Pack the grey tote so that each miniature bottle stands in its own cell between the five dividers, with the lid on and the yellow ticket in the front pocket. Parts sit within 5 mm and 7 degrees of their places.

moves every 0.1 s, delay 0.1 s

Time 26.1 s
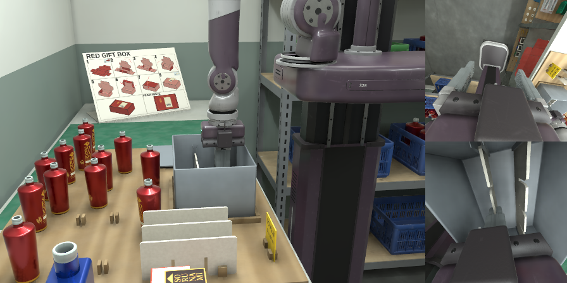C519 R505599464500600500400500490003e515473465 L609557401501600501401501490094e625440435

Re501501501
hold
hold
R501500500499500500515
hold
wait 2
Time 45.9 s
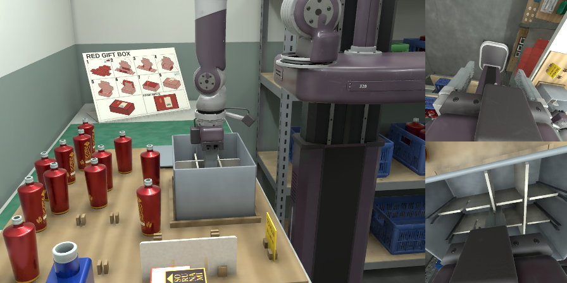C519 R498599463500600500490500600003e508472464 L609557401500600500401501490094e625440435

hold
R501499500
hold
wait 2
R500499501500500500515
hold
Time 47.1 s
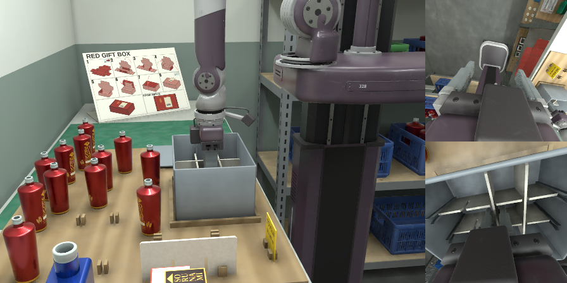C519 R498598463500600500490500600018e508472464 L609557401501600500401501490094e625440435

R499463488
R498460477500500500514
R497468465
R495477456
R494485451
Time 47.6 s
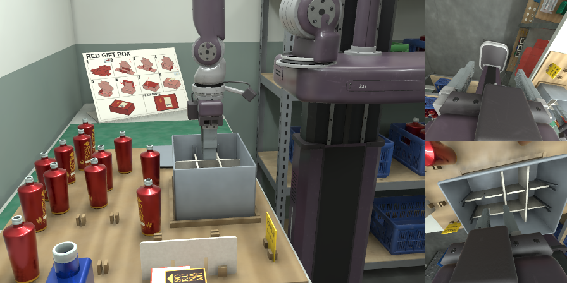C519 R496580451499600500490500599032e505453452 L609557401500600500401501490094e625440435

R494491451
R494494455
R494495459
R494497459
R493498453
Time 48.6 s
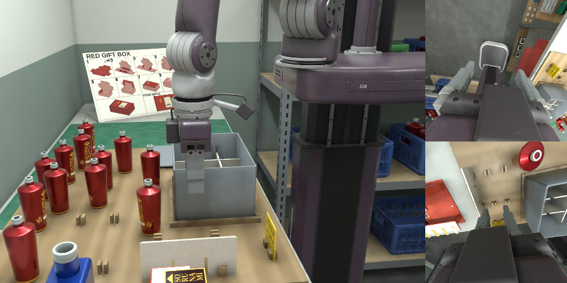C519 R490580401500600500490500600032e508458419 L609557401500600500401501490094e625440435

R497517471
R499514485
R501507495
hold
R501499501
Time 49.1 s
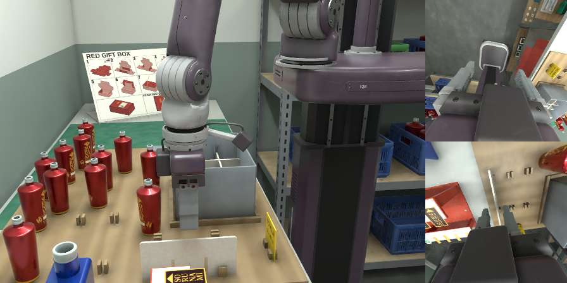C519 R489586390500600500490500599032e507465414 L609557401501600501401501490094e625440435

hold
hold
R501510501
R501521501
R501526500
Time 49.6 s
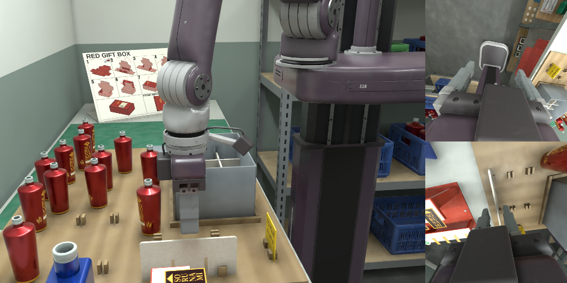C519 R489589390500600500490500599032e507467413 L609557401500600501401501490094e625440435

R501525501
R501519501
R501511501
R501505501
hold
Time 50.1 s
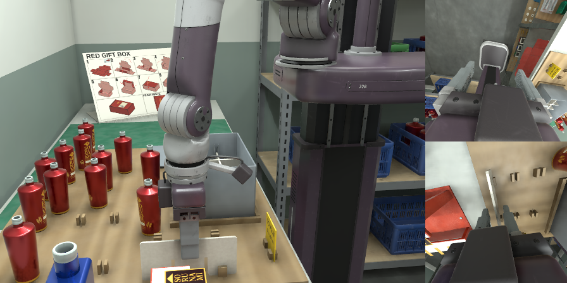C519 R489600390500600499490501599032e504477409 L609557401500600501401501490094e625440435

hold
R501498501500500500468
hold
hold
hold
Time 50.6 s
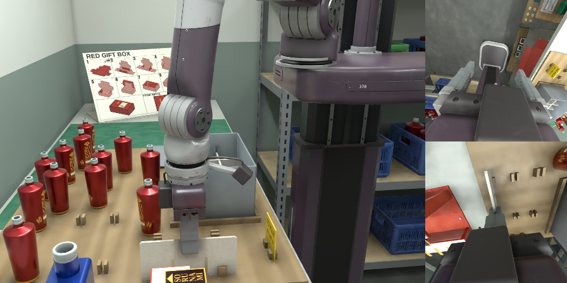C519 R489600390500600500490500599003e504477409 L609557401500600501401501490094e625440435

hold
hold
R500496501
R501486501
R501474502
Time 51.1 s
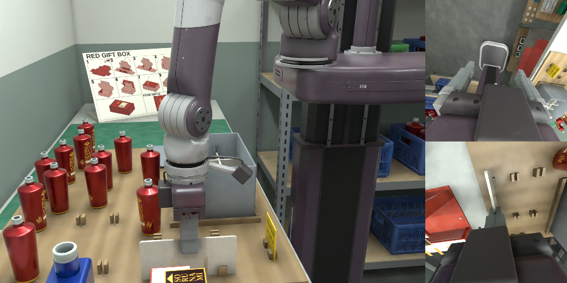C519 R489598390500600499490501600003e505475410 L609557401501600501401501490094e625440435

R502461505
R503453511500500500500
R504453522
R506458532
R508466541
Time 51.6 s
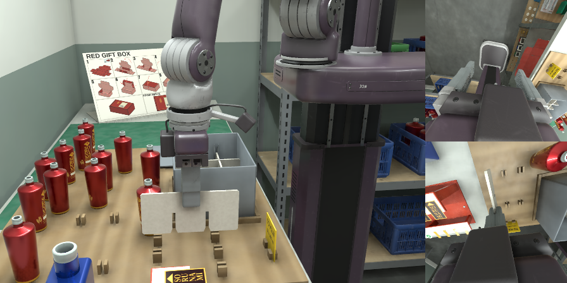C519 R490578396499600498490502599003e509459418 L609557401501600501401501490094e625440435

R509473546
R510480550
R510484552
R510488553
R511491554
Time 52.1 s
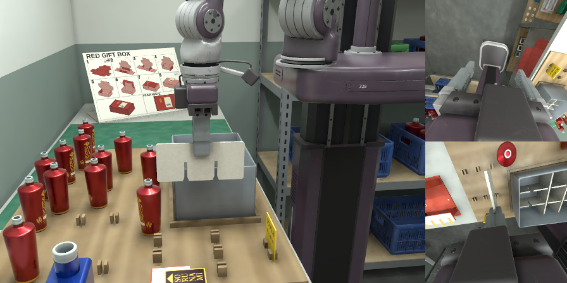C519 R495566423499600498490502599003e513442438 L609557401500600501401501490094e625440435

R511494554e504492534 Le500500500
R511497553e506495534
R510498545e506498529 Le501501501
R507499533e506499522 Le500500500
R504499518
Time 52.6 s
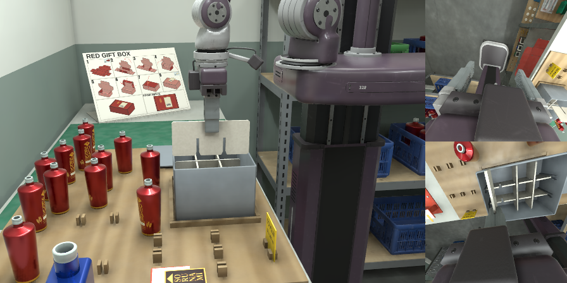C519 R499564446499600498490502599003e515439452 L609557401500600501401500490094e625441435

R502500507
hold
hold
hold
hold
R501503502
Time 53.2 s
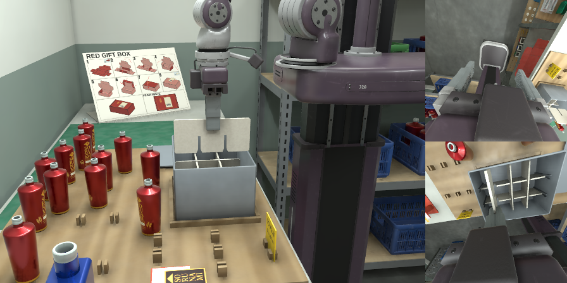C519 R499564449500600499490501599003e516439455 L609557401501600501401501490094e625440435

R500507502
R500510501
R500513501
R501519501e490518497 Le500500499
R501524501e494524498 Le500499499
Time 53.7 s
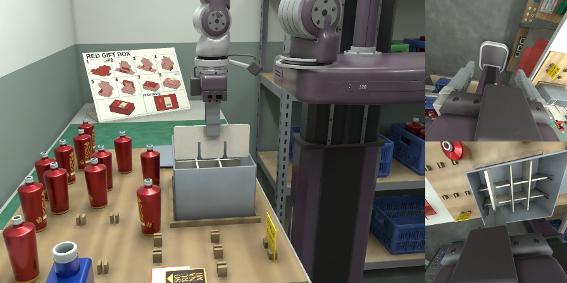C519 R499570449500600500490500599003e510445453 L609557401501600500401501490094e625440435

R502527500e498528499 Le499500499
R502528500
R501528500
R500528501
R501528501
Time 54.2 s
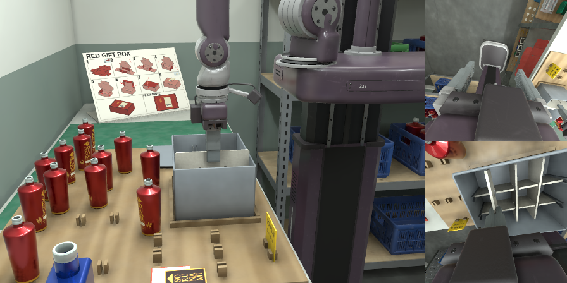C519 R499584449500600500490500599003e509458453 L609557401500600501401501490094e625440435

R501525500
R501521500
R501516501
R501510501
R501506501
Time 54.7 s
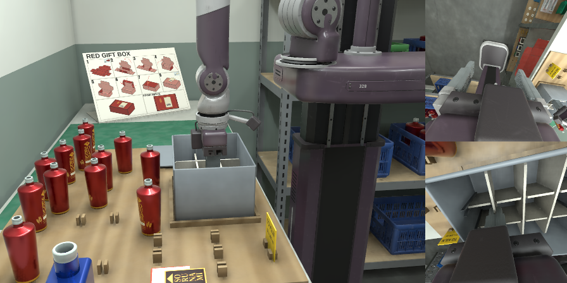C519 R499598449500600500490500599003e509472453 L609557401500600501401501490094e625440435

hold
hold
R501500500
hold
hold
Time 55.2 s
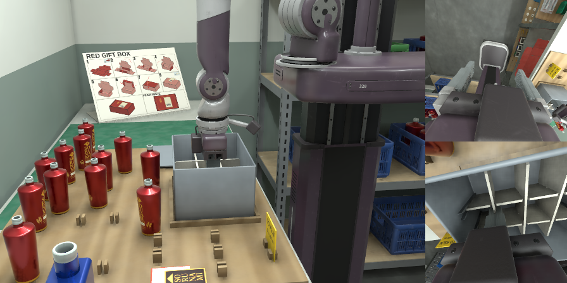C519 R499599449500600500490500599003e509473453 L609557401500600500401501490094e625440435

R501499500
hold
R501499501500500500500
hold
R501499501500500500515
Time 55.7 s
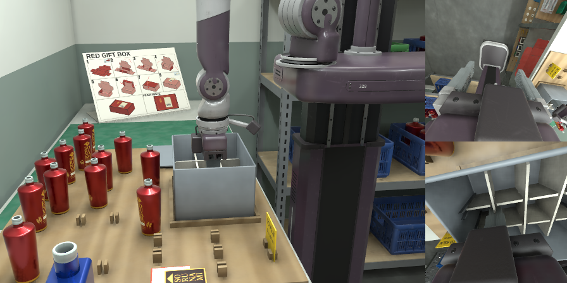C519 R499599449500600500490500599003e509472453 L609557401501600501401501490094e625440435

hold
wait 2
R500499500
R500491500
R500480501
R495467503
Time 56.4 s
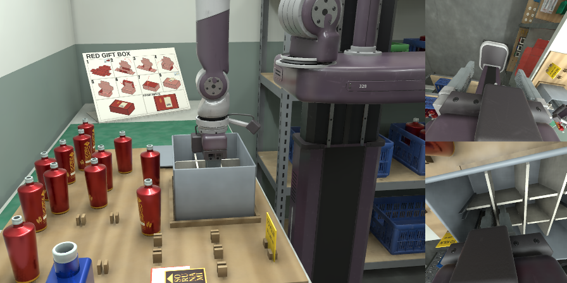C519 R499598449500600500490500599018e508471453 L609557401501600501401501490094e625440435

R489458506500500500524
R478460510e484462509 Le500500500
R467469514500500500500e483473513 Le500500500
R459482518e484489516
R455491520e485499517
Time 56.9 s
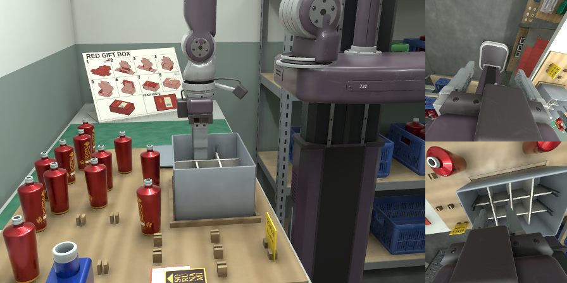C519 R490579452499600499490501599042e504454457 L609557401500600501401500490094e625440435

R453496521e483506516
R452498521
R452499521
R452499521
R453499521
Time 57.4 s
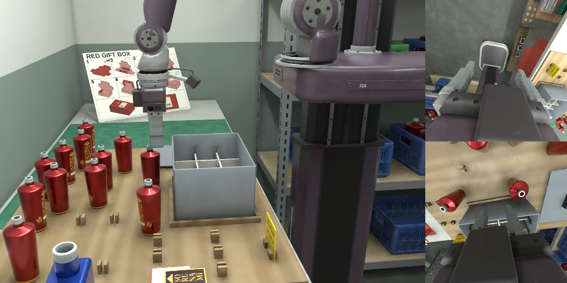C519 R462577463500600499490501599042e493458466 L609557401500600501401500490094e625440435

R452499521
R452500520
R452500520
R460499518
R470499514
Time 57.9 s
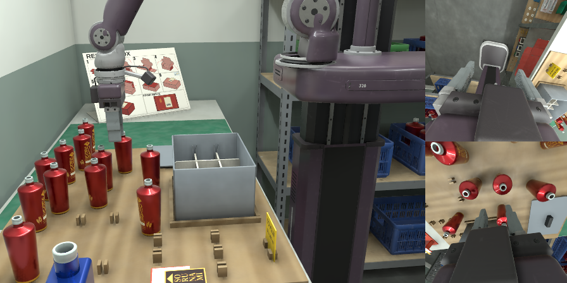C519 R439577473500600499490501599042e485467471 L609557401500600500401500490094e625440435

R483499508
hold
hold
hold
hold
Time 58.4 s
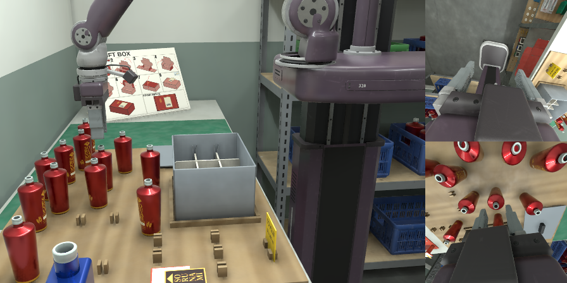C519 R431577476500600499490501599042e482472473 L609557401500600500401501490094e625440435

hold
hold
hold
R501499499
hold
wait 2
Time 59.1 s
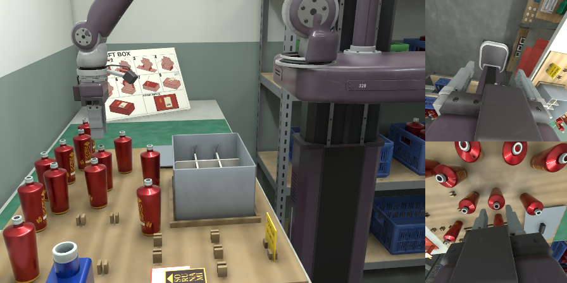C519 R431577476499600499490501599042e482472473 L609557401500600500401501490094e625440435

R501508501
R501516500
R501520500
R500518500
R501514500
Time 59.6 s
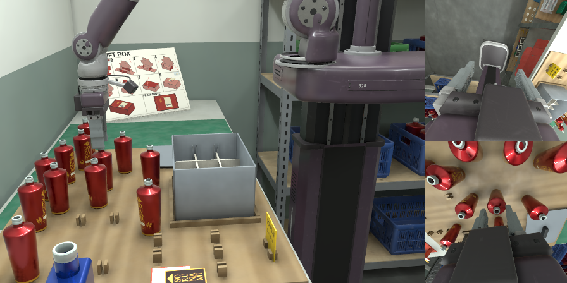C519 R431584476500600499490501599042e480476473 L609557401500600500401501490094e625440435

R502509500
hold
hold
hold
R500499500501500500460
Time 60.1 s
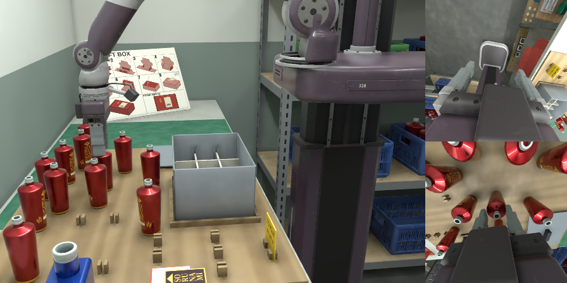C519 R431587476500600499490501599042e479479473 L609557401500600500401501490094e625440435

R500499500501500500460
R501499500500500500472
hold
hold
hold
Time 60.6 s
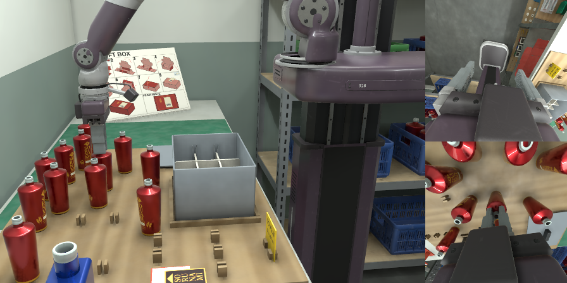C519 R431587476499600500490500599015e479479473 L609557401501600500401501490094e625440435

R501497500
R502487500
R503475500
R507463500
R512454500
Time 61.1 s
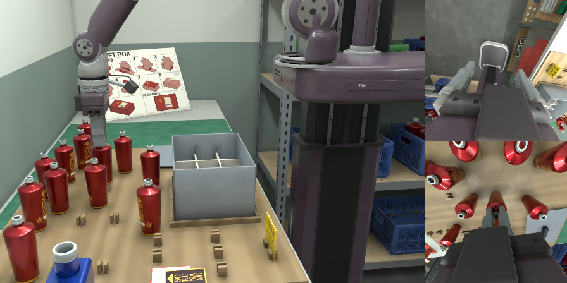C519 R432578476499600500490500599015e482472473 L609557401501600500401501490094e625440435

R519451499
R526455498
R534461497
R541467496
R546475496
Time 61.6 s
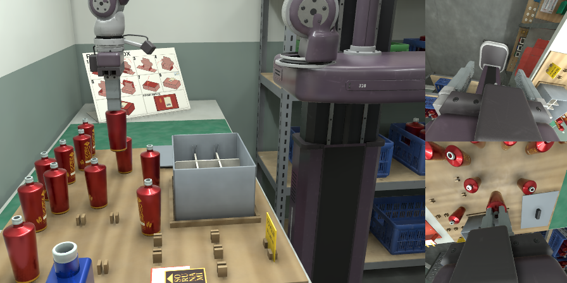C519 R446557475499600500490500599015e497451471 L609557401501600501401501490094e625440435

R549482496
R552488495
R552493495
R552497495
R553498495
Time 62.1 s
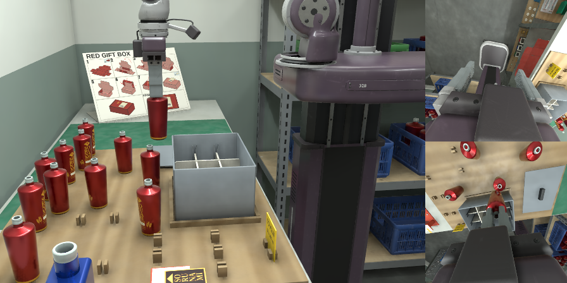C519 R470552472499600500490500599015e512441470 L609557401501600501401501490094e625440435

R553498495
R552499496
R543499496
R532499497
R518500499
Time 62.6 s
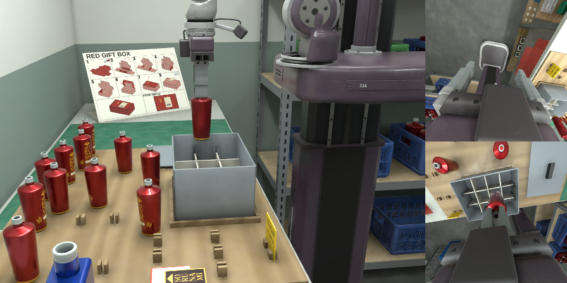C519 R495551470499600500490500599015e531434468 L609557401501600501401501490094e625440435

R507500500
hold
hold
hold
hold
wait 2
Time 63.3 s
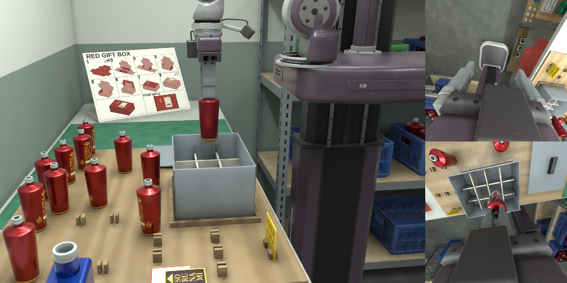C519 R497552470500600500490500599015e532434468 L609557401501600500401501490094e625440435

hold
R502498501
hold
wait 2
R500510500
R499522500
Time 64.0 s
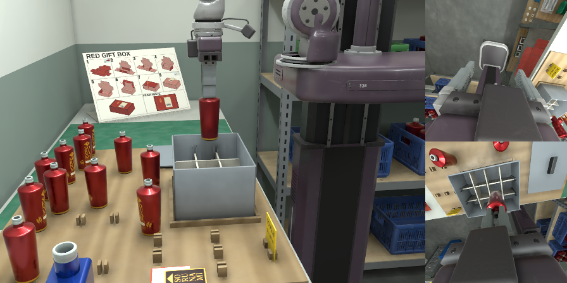C519 R497552470500600500490500599015e530435469 L609557401500600500401501490094e625440435

R499534500
R500541500
R501544500
R501543500
R502539501e477535502 Le501500500
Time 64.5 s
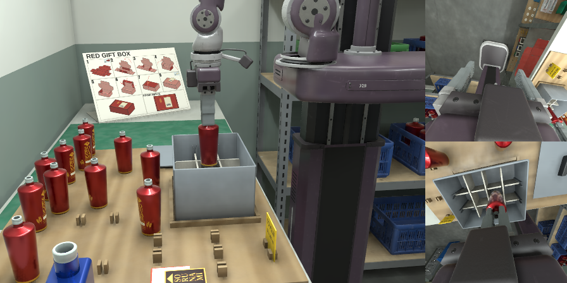C519 R496572470500600500490500599015e509449469 L609557401500600500401501490094e625440435

R502532501e493531501 Le500501500
R502521500e500523501 Le501500500
R502513500e501514500 Le500500500
R501506500e500507501
Re500502501
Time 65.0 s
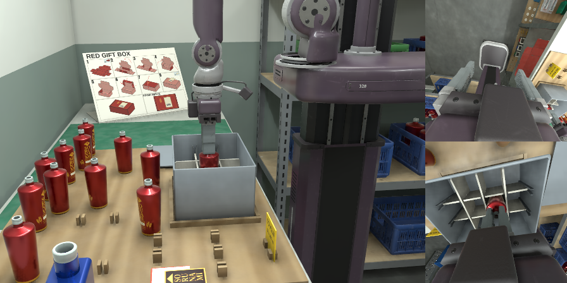C519 R497586470500600500490500599015e507459470 L609557401500600500401500490094e625440435

hold
hold
hold
R501499501500500501514e506501501 Le500500500
R501499501500500501507e506501501
